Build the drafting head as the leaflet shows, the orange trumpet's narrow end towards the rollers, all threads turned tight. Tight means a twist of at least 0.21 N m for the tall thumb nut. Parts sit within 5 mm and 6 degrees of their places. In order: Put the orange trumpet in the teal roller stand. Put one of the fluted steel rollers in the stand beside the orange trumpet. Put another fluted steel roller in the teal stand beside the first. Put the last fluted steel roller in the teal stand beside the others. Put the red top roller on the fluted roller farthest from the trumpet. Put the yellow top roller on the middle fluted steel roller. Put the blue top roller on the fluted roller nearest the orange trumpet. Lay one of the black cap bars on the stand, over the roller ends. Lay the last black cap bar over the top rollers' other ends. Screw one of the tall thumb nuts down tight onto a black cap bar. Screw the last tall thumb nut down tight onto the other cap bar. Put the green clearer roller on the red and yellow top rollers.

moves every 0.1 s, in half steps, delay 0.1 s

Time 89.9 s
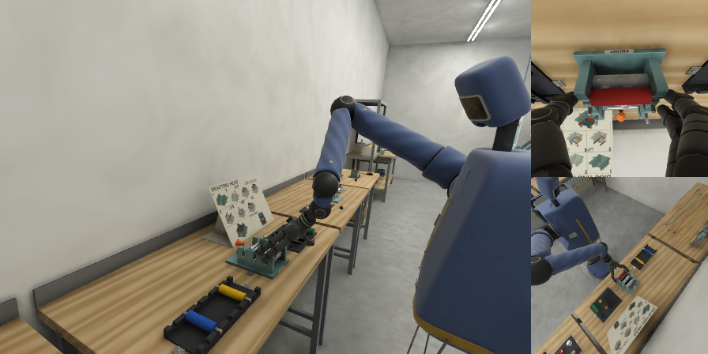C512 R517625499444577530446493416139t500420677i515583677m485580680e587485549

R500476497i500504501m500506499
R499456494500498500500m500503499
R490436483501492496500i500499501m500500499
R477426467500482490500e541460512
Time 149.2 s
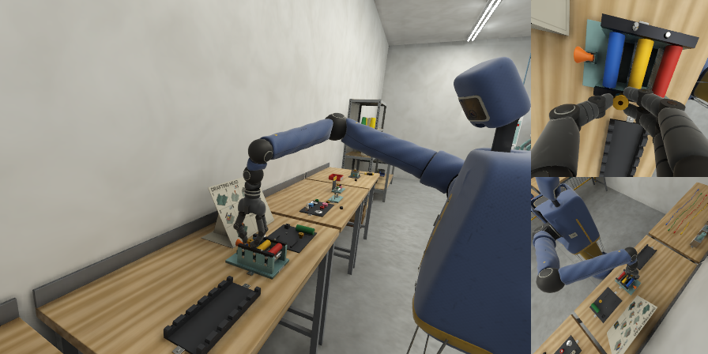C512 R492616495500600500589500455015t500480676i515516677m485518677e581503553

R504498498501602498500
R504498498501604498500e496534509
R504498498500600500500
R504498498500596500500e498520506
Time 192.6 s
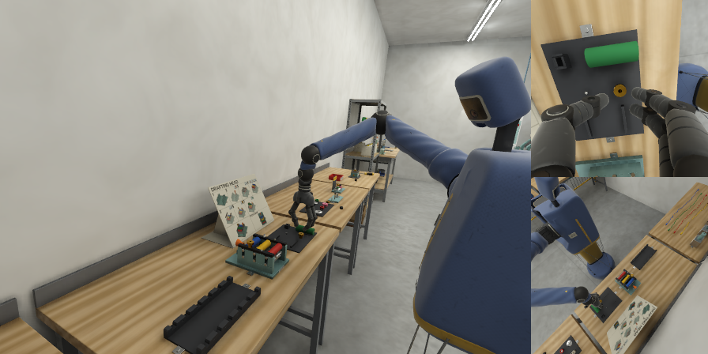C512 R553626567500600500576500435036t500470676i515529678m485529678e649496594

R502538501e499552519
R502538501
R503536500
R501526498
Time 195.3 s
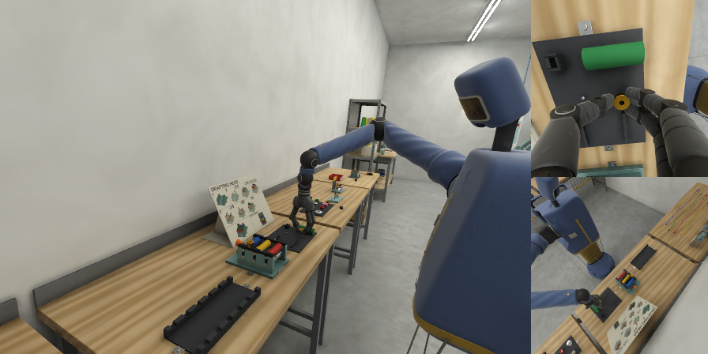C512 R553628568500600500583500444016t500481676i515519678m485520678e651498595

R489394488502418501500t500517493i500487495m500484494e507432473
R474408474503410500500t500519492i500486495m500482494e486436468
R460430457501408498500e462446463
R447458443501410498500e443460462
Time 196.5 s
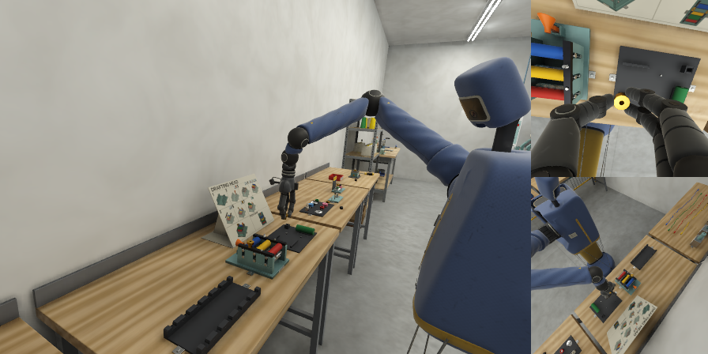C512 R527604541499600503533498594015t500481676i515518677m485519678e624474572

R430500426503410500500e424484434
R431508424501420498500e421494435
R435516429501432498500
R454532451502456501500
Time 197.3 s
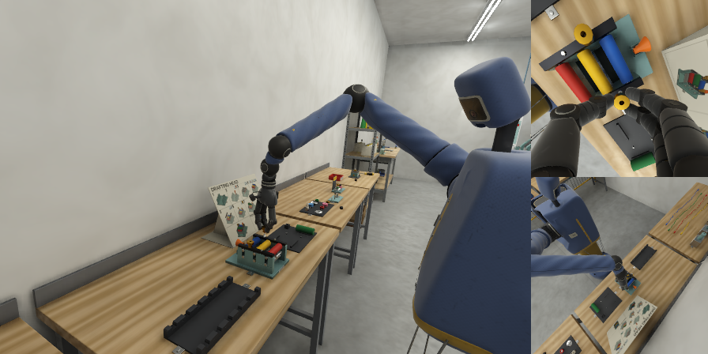C512 R506612519498600504451496587015t500481676i515518677m485519678e599473552

Rt500512495i500492497m500487495
hold
hold
R501498498t500513495
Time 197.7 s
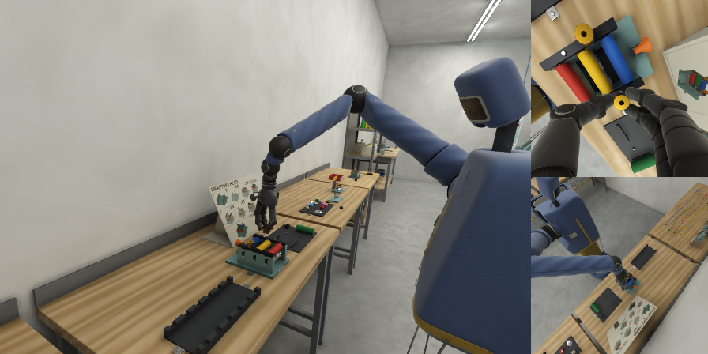C512 R506612519498600503451496587016t500481676i515519677m485519678e600473553

hold
R501498498
hold
hold
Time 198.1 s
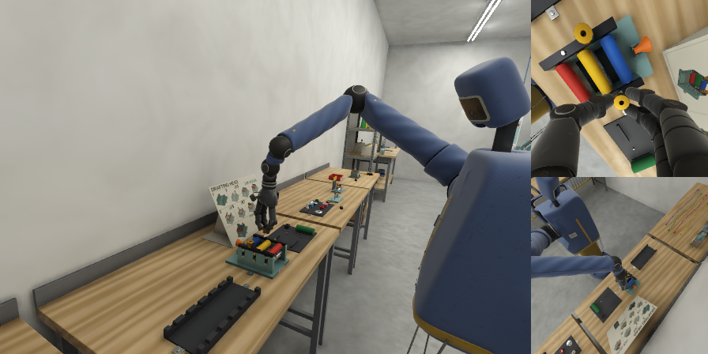C512 R507612519498600503452496587016t500481676i515519678m485519678e600473553

R500498497
R497498498503500500500
R497500498
R498502496
R502506497
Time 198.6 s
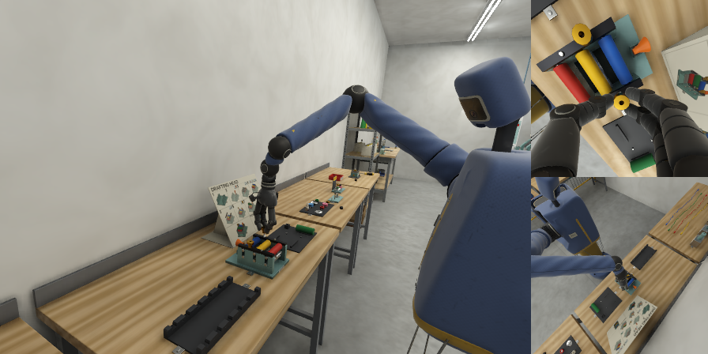C512 R506613520498600504452495587016t500481676i515519678m485519678e599473552

R502506497
R501506498
R500506497
R500508497t500514495i500491497m500486495
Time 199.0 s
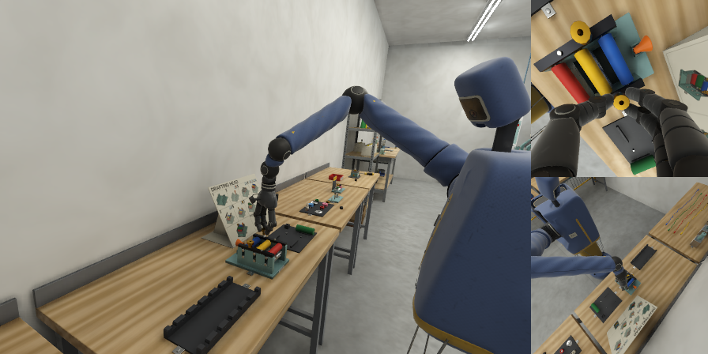C512 R506614519498600504452495587016t500481676i515519678m485519678e598474552

R500506497t500513495i500492497m500487495
R500504497
Rt500515494i500491497m500486494
Rt500518492i500489496m500484493
Rt500520492i500488496m500483493
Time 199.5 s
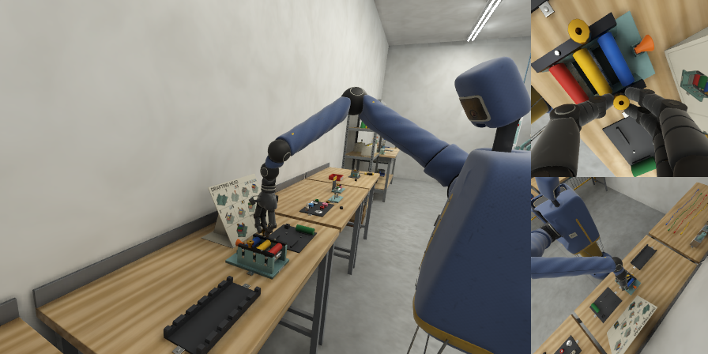C512 R506616519498600504452495587015t500481676i515518677m485519678e598475553

Rt500519492
R498498499497524500500t500522490i500486495m500480492
R498496499494566498500
R498496499491598499500t500523490
R498496499496606499500
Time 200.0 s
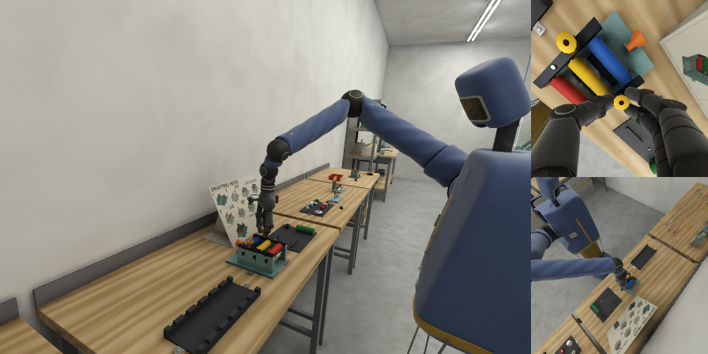C512 R506616519500600502479498598015t500481676i515518677m485519678e598478555

R500496497498606499500e499540526
R498496496500606500500
R500496497500606500500
R498496499500604500500
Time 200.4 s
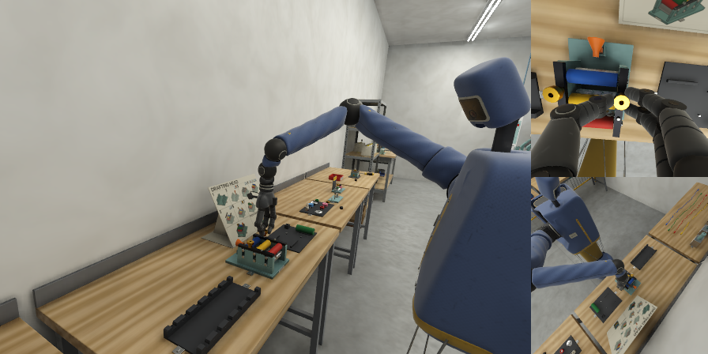C512 R505616520500600500553500585015t500481676i515518677m485519678e598486561

R498496499500606500500e498538520
R501496498502606501500
R501496498500606500500
R501496498500606500500e497538518
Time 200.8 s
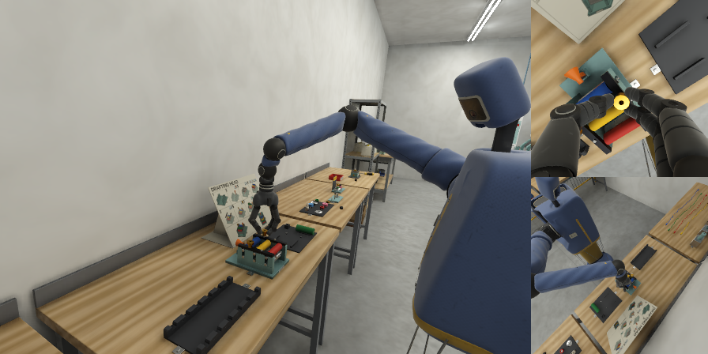C512 R505616520500600500599500516015t500481676i515518677m485519678e599495567

R501498498500604500500
R501496498500604500500
R501496498500604500500e498532513
R501496498500602500500
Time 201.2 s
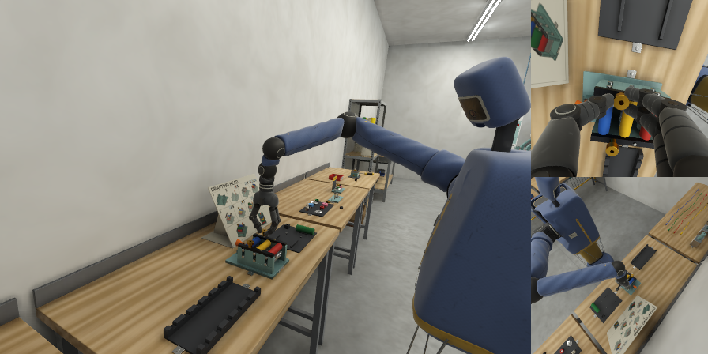C512 R505616521500600499588500452015t500481676i515518677m485519678e599501570

R502496497500602500500
R502498497500600500500
R502498497501602498500e495528507
R502498497501600498500
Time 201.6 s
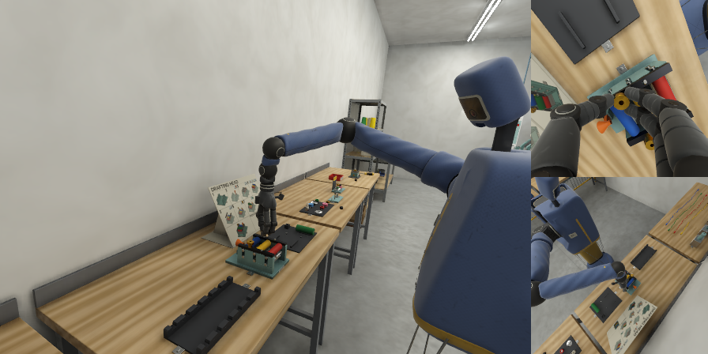C512 R506616521500600499533499406015t500481676i515518677m485519678e599507573

R501496496502600501500
R501498496502598501500e499514504
R501498496500594500500e499488494
R501496496500592500500
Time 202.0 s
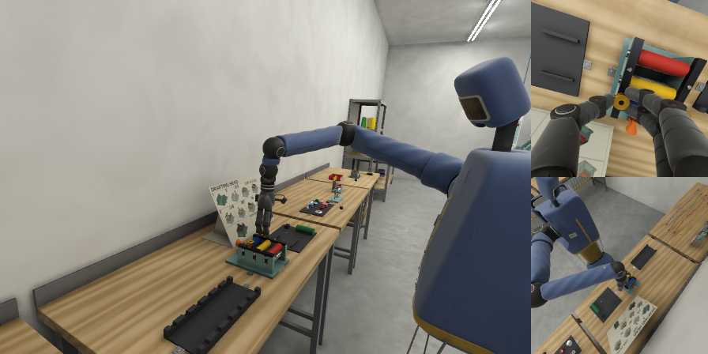C512 R506616521500600500464500407015t500481676i515518677m485518678e599511574

R501496496500590500500e499514504
R501498496500590500500e498514503
R501498496500590500500e497486493
R501496496500594500500
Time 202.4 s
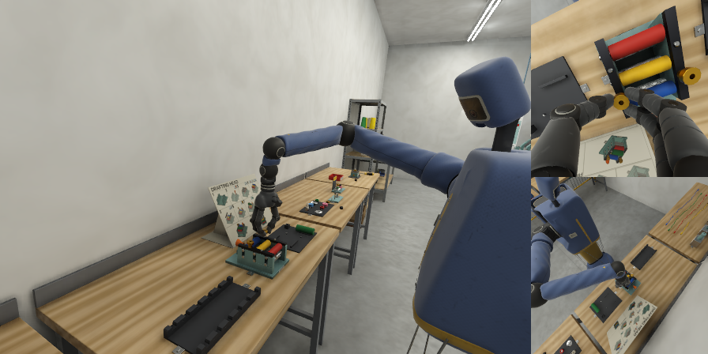C512 R507616520500600500415500447015t500481676i515518677m485518678e599511574

R499496494500600500500e496514502
R501498496500598500500
R499498494500594500500e495502497
R501498496500582500500e497482490
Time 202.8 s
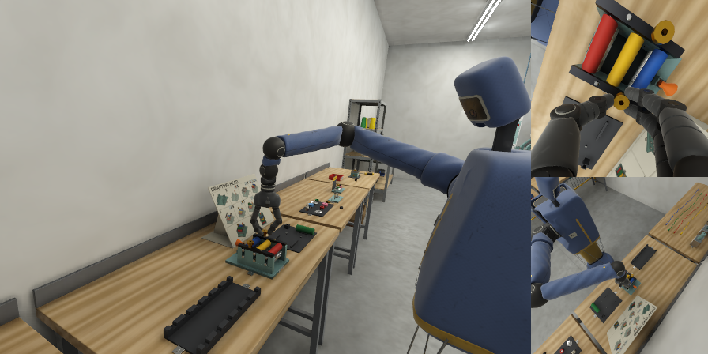C512 R507616520500600500401500514015t500481676i515518677m485519678e599512574

R501496496503550500500
R500496497500518500500
hold
R501496498500500500500
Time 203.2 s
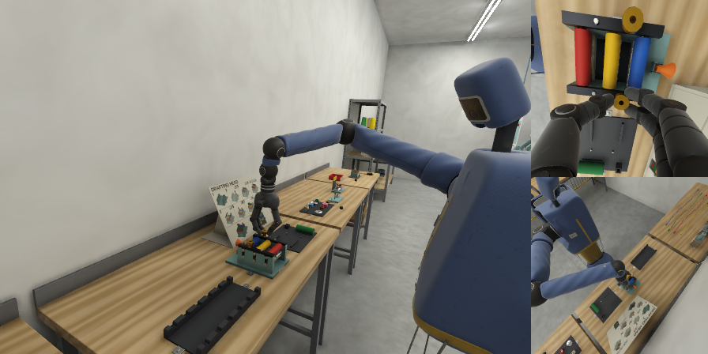C512 R507616520500600500410500543015t500481676i515517677m485518678e599509573

hold
Rt500516493i500490497m500485494
R500498497t500505498i500497499m500496498e498492496
R500498497500494500500t500499500i500501500m500501500e497484493
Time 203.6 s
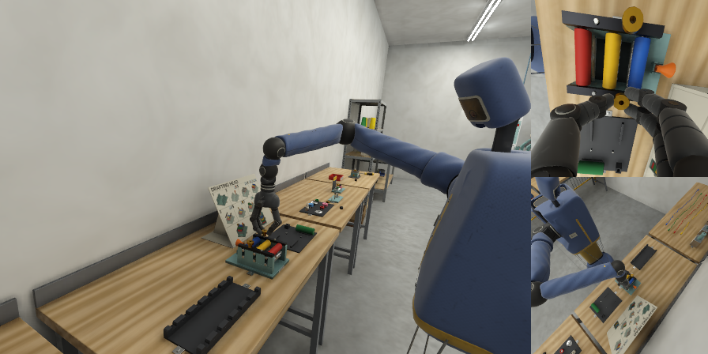C512 R507616520500600500410500543015t500481676i515518678m485519678e599509573

R500496497500482500500t500498500i500502500m500502500e497486493
R501498498500462500500t500497500i500503500m500503500
R500498500500434500500t500496500i500505500m500504500e499484492
R500498500500410500500t500494500i500506500m500507500
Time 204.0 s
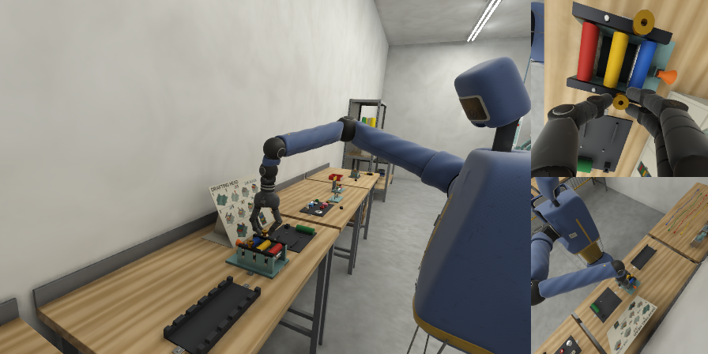C512 R507616520500600500403500525022t500477677i515520678m485521678e599505572

R500496497500400500500i500505500m500505500
R501498498500398500500t500498500e498476489
R500496497500398500500
R501496498500396500500e499470484
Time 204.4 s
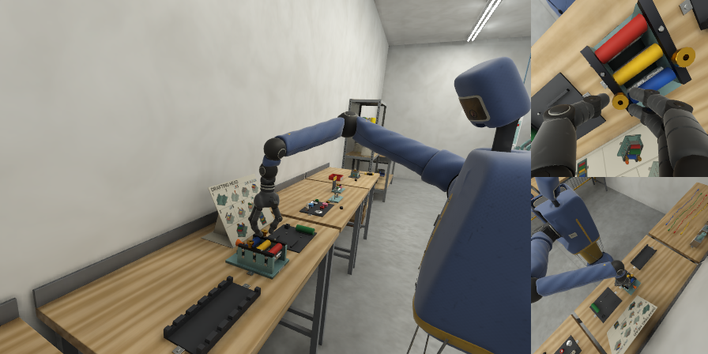C512 R506616520500600500410500455032t500472677i515526678m485527678e599500570

R501498498500398500500
R498496499500398500500e497472483
R498496499500398500500
R497496498500398500500e497470480
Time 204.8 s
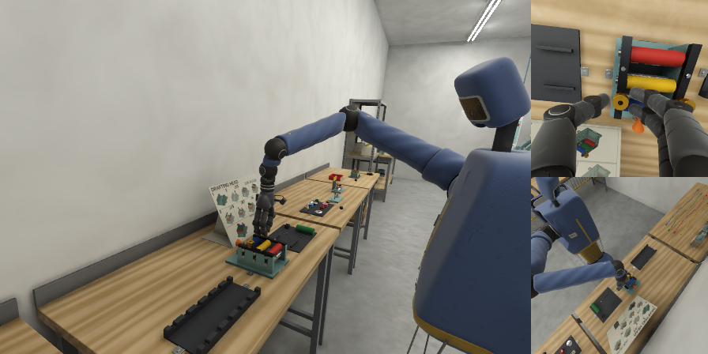C512 R506616520500600500464500407032t500472677i515526678m485527678e599493567

R500498497500398500500
R500498497500396500500e495468477
R500496497500398500500
R498496496500398500500
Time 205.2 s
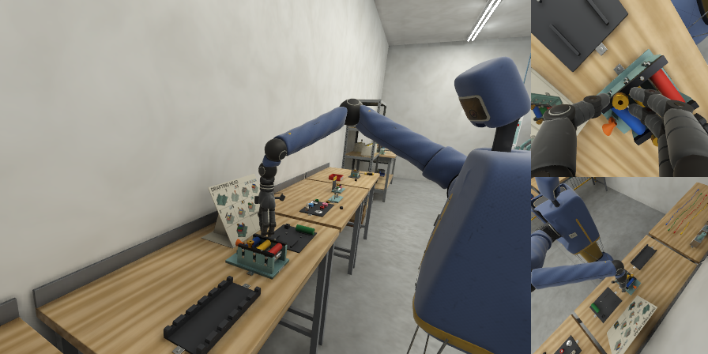C512 R506616521500600500536499407032t500472677i515526678m485527678e599486562

R498498496499396502500e495468472
R500498497499392502500
R501494496502392501500
R501496496502392501500
